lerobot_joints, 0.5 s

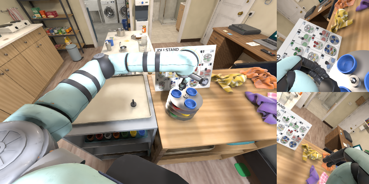R joints 15 138 13 93 156 -85 41, 393 -368 529, 0 0 -100, 100 0 0, 81, tips 13 -10 103, 18 89 104, 3 89 105. L joints 85 29 -64 94 83 -100 97, 518 -34 218, -1 1 -100, -97 23 1, 29, tips 12 -17 104, 20 -58 105, 5 -58 105. Torso joints 311. Base. Head 22 45. Camera 100 28 579, 61 26 -74, 37 -93 -2
{"right_j1.pos": 15.3, "right_j2.pos": 138.1, "right_j3.pos": 12.7, "right_j4.pos": 92.6, "right_j5.pos": 155.9, "right_j6.pos": -85.0, "right_j7.pos": 41.0, "right_grip.pos": 100, "right_thumb_x.pos": 12.6, "right_thumb_y.pos": -10.3, "right_thumb_z.pos": 103.3, "right_index_x.pos": 17.8, "right_index_y.pos": 89.0, "right_index_z.pos": 104.3, "right_middle_x.pos": 3.4, "right_middle_y.pos": 89.5, "right_middle_z.pos": 105.3, "left_j1.pos": 84.6, "left_j2.pos": 29.1, "left_j3.pos": -64.3, "left_j4.pos": 93.6, "left_j5.pos": 82.8, "left_j6.pos": -99.6, "left_j7.pos": 97.4, "left_grip.pos": 36, "left_thumb_x.pos": 12.5, "left_thumb_y.pos": -17.0, "left_thumb_z.pos": 104.5, "left_index_x.pos": 20.1, "left_index_y.pos": -58.5, "left_index_z.pos": 105.4, "left_middle_x.pos": 5.0, "left_middle_y.pos": -58.4, "left_middle_z.pos": 105.0, "t1.pos": 311.0, "forward.pos": 0.0, "left.pos": 0.0, "turn_left.pos": 0.0, "pan.pos": 21.7, "tilt.pos": 44.8}

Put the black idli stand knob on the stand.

{"right_j1.pos": 15.3, "right_j2.pos": 138.2, "right_j3.pos": 12.7, "right_j4.pos": 92.6, "right_j5.pos": 156.0, "right_j6.pos": -85.0, "right_j7.pos": 41.1, "right_grip.pos": 100, "right_thumb_x.pos": 12.6, "right_thumb_y.pos": -10.2, "right_thumb_z.pos": 103.3, "right_index_x.pos": 17.8, "right_index_y.pos": 89.0, "right_index_z.pos": 104.3, "right_middle_x.pos": 3.4, "right_middle_y.pos": 89.4, "right_middle_z.pos": 105.3, "left_j1.pos": 84.9, "left_j2.pos": 22.7, "left_j3.pos": -65.9, "left_j4.pos": 88.3, "left_j5.pos": 78.6, "left_j6.pos": -97.7, "left_j7.pos": 98.4, "left_grip.pos": 18, "left_thumb_x.pos": 14.4, "left_thumb_y.pos": -29.0, "left_thumb_z.pos": 102.5, "left_index_x.pos": 19.1, "left_index_y.pos": -52.0, "left_index_z.pos": 104.1, "left_middle_x.pos": 5.0, "left_middle_y.pos": -52.7, "left_middle_z.pos": 103.2, "t1.pos": 311.0, "forward.pos": 0.0, "left.pos": 0.1, "turn_left.pos": 0.0, "pan.pos": 21.6, "tilt.pos": 44.8}
